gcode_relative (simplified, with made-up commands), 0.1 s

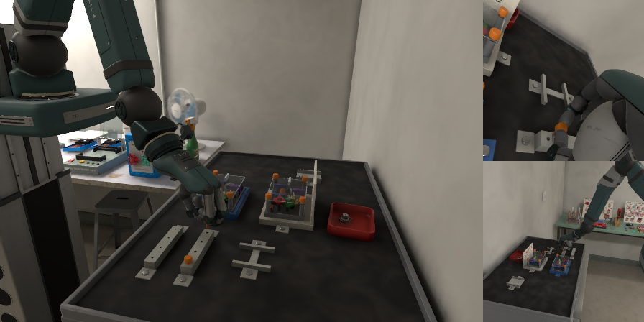R 551 -219 32, 13 -2 -99, 87 -48 12, 0, tips 18 35 106, 19 56 108, 6 43 68. Base. Camera 711 -655 315, -21 92 -33, 97 23 1

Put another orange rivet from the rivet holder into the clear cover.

G91 G1 X0.0 Y0.0 Z0.0 A0.0 B0.0 C0.0 S0.0
